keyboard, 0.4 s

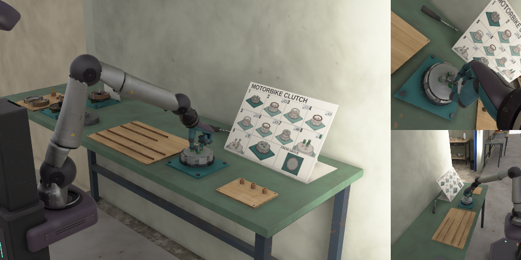R 16 718 1674, 0 100 0, 70 0 71, 5, tips 18 32 107, 18 60 108, 6 44 66, -10 42 58, -22 41 53. Base. Camera 787, 0 36 93, 100 0 0

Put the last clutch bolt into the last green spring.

> a1 f7 s1 e7 x5
